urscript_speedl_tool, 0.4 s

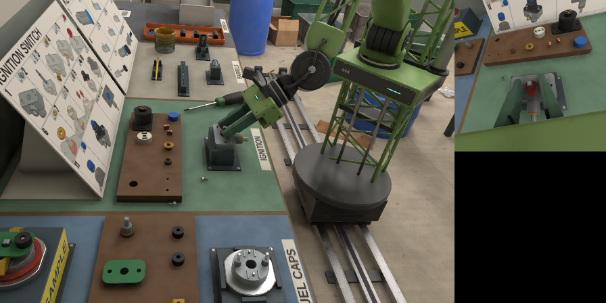R 39 490 741, -76 62 -20, -26 0 97, 30. Base. Camera 559, 6 59 80, 99 -11 0

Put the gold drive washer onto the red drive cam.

speedl(in_tool([0.005, 0.000, -0.018, 0.00, 0.00, 0.00]), a=5)
rq_move(183)
set_base([0.000, 0.000, 0.000])
